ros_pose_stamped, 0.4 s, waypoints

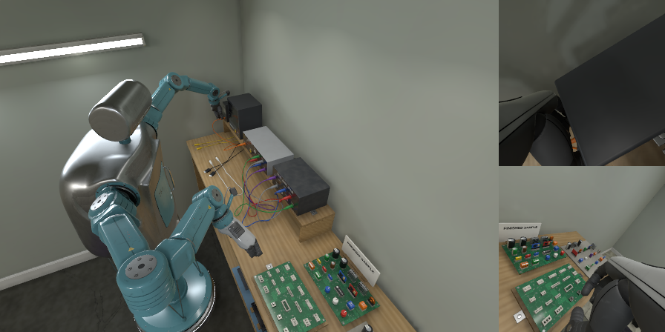R 435 -300 1023, 17 12 -98, 58 -82 0, 11, tips 17 28 106, 18 66 108, 7 43 74. L 394 718 942, 30 -33 -90, 33 -85 42, 0, tips 16 -36 106, 19 -56 108, 7 -45 62. Base. Camera 397 -780 1743, 8 78 -62, 99 -14 -4
right_pose: {position: {x: 0.4355, y: -0.3000, z: 1.0228}, orientation: {x: -0.948, y: -0.300, z: -0.101, w: 0.032}}
right_gripper: {position: 0.0111}
right_thumb: {thumb_x: 0.0172, thumb_y: 0.0284, thumb_z: 0.1065}
right_index: {index_x: 0.0175, index_y: 0.0656, index_z: 0.1075}
right_middle: {middle_x: 0.0067, middle_y: 0.0435, middle_z: 0.0735}
left_pose: {position: {x: 0.3941, y: 0.7177, z: 0.9417}, orientation: {x: 0.954, y: 0.197, z: 0.115, w: 0.195}}
left_gripper: {position: 0.0000}
left_thumb: {thumb_x: 0.0156, thumb_y: -0.0363, thumb_z: 0.1057}
left_index: {index_x: 0.0189, index_y: -0.0558, index_z: 0.1079}
left_middle: {middle_x: 0.0065, middle_y: -0.0454, middle_z: 0.0622}
base: {forward: 0.0000, left: 0.0000, turn_left: 0.000}

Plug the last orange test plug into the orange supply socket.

right_pose: {position: {x: 0.4363, y: -0.2997, z: 1.0225}, orientation: {x: -0.948, y: -0.300, z: -0.101, w: 0.032}}
right_gripper: {position: 0.0116}
right_thumb: {thumb_x: 0.0167, thumb_y: 0.0282, thumb_z: 0.1059}
right_index: {index_x: 0.0177, index_y: 0.0662, index_z: 0.1077}
right_middle: {middle_x: 0.0067, middle_y: 0.0433, middle_z: 0.0732}
left_pose: {position: {x: 0.4024, y: 0.7181, z: 0.9437}, orientation: {x: 0.954, y: 0.196, z: 0.117, w: 0.195}}
left_gripper: {position: 0.0002}
left_thumb: {thumb_x: 0.0206, thumb_y: -0.0566, thumb_z: 0.0929}
left_index: {index_x: 0.0226, index_y: -0.0367, index_z: 0.0948}
left_middle: {middle_x: 0.0065, middle_y: -0.0454, middle_z: 0.0616}
base: {forward: 0.0001, left: 0.0000, turn_left: 0.000}
